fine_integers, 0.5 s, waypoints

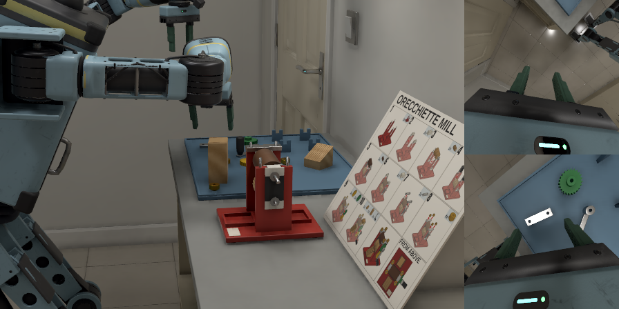R 452 129 82, 11 30 -95, 95 -32 1, 87. L 384 401 255, 0 1 -100, -89 -45 -1, 47. Base. Camera 279 -1715 543, 12 95 -28, 99 -12 -1
45194,12893,8160,-23822,-17074,-3949,8662,38421,40143,25541,-26668,16480,-13,4681,0,0,0

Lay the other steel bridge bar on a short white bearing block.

45073,15177,5790,-23779,-16866,-4246,8662,38430,40101,25531,-26673,16483,-14,4681,0,0,-1
